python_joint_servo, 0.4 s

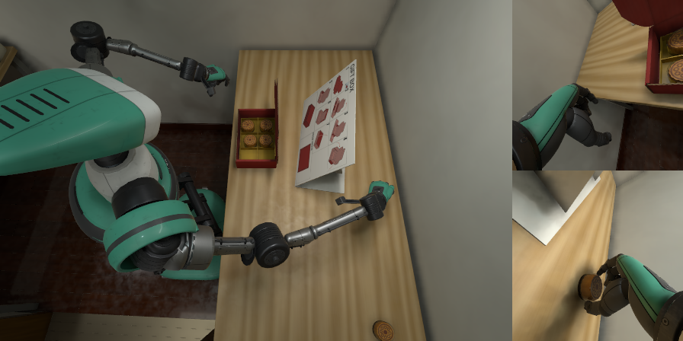R joints 59 24 -19 40 48 -47 -67, 733 -362 809, 33 -32 -89, 72 69 2, 39, tips 15 9 124, 15 83 126, 6 43 73, -10 40 65, -21 39 59. L joints 94 89 -102 134 41 -69 65, 424 344 887, -4 17 -99, -98 -20 0, 45, tips 15 -6 124, 15 -87 126, 6 -43 74, -9 -40 66, -22 -39 60. Torso joints 241. Base. Camera 220 -411 1758, 17 36 -92, 88 -48 -3
right.servo_j([1.038, 0.413, -0.333, 0.700, 0.839, -0.826, -1.165])
right.gripper.move(0.039)
right.move_thumb(0.015, 0.009, 0.124)
right.move_index(0.015, 0.083, 0.126)
right.move_middle(0.006, 0.043, 0.073)
right.move_ring(-0.010, 0.040, 0.065)
right.move_little(-0.021, 0.039, 0.059)
left.servo_j([1.634, 1.559, -1.777, 2.332, 0.712, -1.200, 1.131])
left.gripper.move(0.045)
left.move_thumb(0.015, -0.006, 0.124)
left.move_index(0.015, -0.087, 0.126)
left.move_middle(0.006, -0.043, 0.074)
left.move_ring(-0.009, -0.040, 0.066)
left.move_little(-0.022, -0.039, 0.060)
torso.move(0.241)
base.move(0.000, 0.000, 0.000)

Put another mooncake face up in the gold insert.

right.servo_j([1.037, 0.412, -0.333, 0.700, 0.838, -0.824, -1.165])
right.gripper.move(0.035)
right.move_thumb(0.015, 0.012, 0.124)
right.move_index(0.015, 0.079, 0.126)
right.move_middle(0.006, 0.043, 0.074)
left.gripper.move(0.044)
left.move_thumb(0.015, -0.006, 0.125)
left.move_index(0.015, -0.088, 0.126)
left.move_little(-0.021, -0.039, 0.060)
